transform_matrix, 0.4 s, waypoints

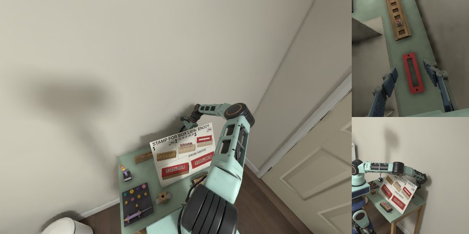R 546 -176 65, 0 50 -86, 100 -1 0, 70. Camera -2 101 787, 71 -31 -63, -40 -92 0
matrix: 0.007 1.000 0.000 0.546 0.864 -0.006 0.503 -0.176 0.503 -0.003 -0.864 0.065; gripper: 0.070

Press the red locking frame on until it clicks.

matrix: 0.007 1.000 0.003 0.546 0.866 -0.007 0.500 -0.176 0.500 -0.001 -0.866 0.058
